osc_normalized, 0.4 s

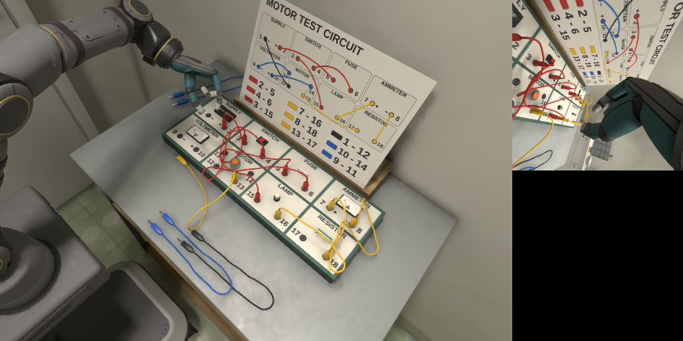R 535 -55 217, -34 -63 -70, 86 -50 3, 13, tips 13 21 104, 13 57 105, 5 36 62. Base. Camera 218 -444 744, 42 33 -84, 67 -74 4

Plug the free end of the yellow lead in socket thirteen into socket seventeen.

[0.004, -0.001, -0.235, 0.000, 0.000, 0.000, 0.69, 0.000, 0.000, 0.000, 0.000, 0.000, 0.000, 0.000, 0.000, 0.000, 0.000, 0.000, 0.000]
